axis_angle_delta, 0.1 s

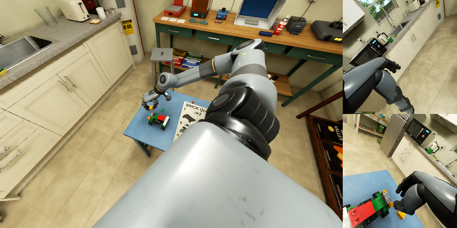R 483 -268 127, 0 6 -100, 63 78 4, 20, tips 16 29 123, 25 65 125, 6 65 125, -13 41 65. L 434 471 413, 1 0 -100, -100 0 -1, 96, tips 17 13 122, 29 -106 123, 6 -107 125, -18 -107 121. Base. Head -46 58. Camera 98 -50 719, 37 -39 -85, -72 -69 0

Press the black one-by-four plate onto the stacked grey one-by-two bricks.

right position: 0.0 0.0 0.2; rotation: 0.92 0.38 -0.05 0.1; gripper: 2.0; thumb: 0.0 0.0 0.0; index: 0.0 0.0 0.0; middle: 0.0 0.0 -0.1; ring: 0.0 0.0 0.2
left position: 0.0 0.0 0.0
base: 0.0 0.0 0.0
